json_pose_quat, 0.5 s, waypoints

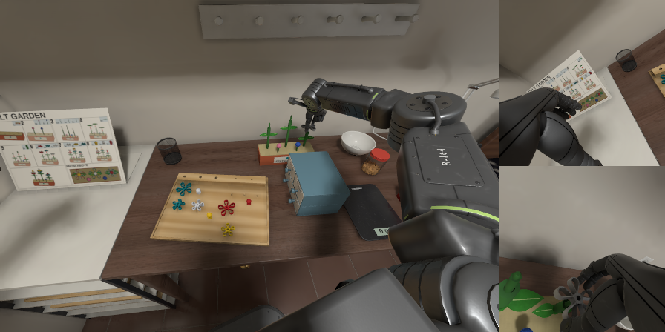R 641 -491 171, 0 0 -100, 61 -79 0, 49, tips 13 9 105, 20 70 106, 6 70 105, -8 35 51, -18 34 46. L 459 336 353, 0 0 -100, -100 0 0, 81, tips 13 10 103, 18 -89 104, 3 -90 105, -11 -90 102, -24 -88 86. Base. Head -21 46. Camera 129 -29 593, 65 -25 -72, -35 -93 0
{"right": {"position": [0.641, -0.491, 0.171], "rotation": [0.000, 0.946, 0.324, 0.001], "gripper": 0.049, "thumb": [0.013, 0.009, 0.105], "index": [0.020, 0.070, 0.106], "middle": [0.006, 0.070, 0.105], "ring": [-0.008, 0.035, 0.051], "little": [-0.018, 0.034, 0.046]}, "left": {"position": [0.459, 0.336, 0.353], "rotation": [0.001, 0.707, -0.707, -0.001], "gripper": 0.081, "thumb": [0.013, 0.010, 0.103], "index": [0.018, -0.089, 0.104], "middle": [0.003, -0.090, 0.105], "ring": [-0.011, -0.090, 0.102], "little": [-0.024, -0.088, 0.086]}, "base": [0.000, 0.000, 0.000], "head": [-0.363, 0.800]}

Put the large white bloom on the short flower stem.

{"right": {"position": [0.641, -0.490, 0.171], "gripper": 0.053, "thumb": [0.013, 0.006, 0.105], "index": [0.020, 0.072, 0.106], "middle": [0.006, 0.073, 0.105]}}
